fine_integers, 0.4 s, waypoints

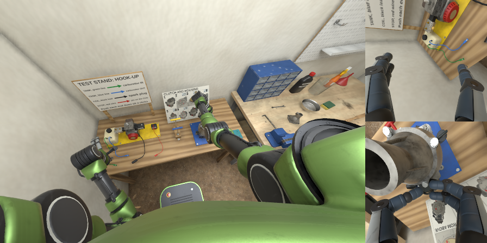R 603 -315 978, -9 -4 -100, 48 87 -8, 10, tips 0 -14 130, 12 14 131, -12 13 130. L 424 385 1148, 69 33 -65, -58 -28 -76, 126, tips 0 75 145, 12 -74 147, -12 -74 147. Base. Head -12 58. Camera 101 -14 1833, 52 -11 -85, -21 -98 0
60323,-31496,97808,-7685,-29668,978,1026,0,-1412,12960,1152,1394,13116,-1152,1253,13010,42420,38486,114790,-19828,12488,-5795,12610,0,7518,14543,1151,-7407,14654,-1151,-7406,14654,0,0,0,-2080,10136

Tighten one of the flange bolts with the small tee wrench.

60354,-31476,98412,-7685,-29668,979,1248,0,-1532,12956,1151,1497,13114,-1152,1357,13053,42416,38495,114790,-19835,12487,-5803,12610,0,7519,14542,1151,-7410,14652,-1151,-7410,14652,2,16,0,-2085,10136
